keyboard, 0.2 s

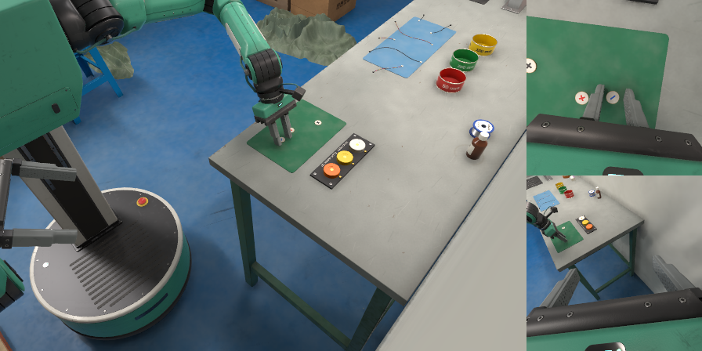R -299 454 324, 83 49 26, 32 -4 -95, 110. L 31 763 756, 22 94 -24, -73 0 -69, 30. Camera 1579, -2 78 63, 100 3 0

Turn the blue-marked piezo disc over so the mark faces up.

L> w1 x3
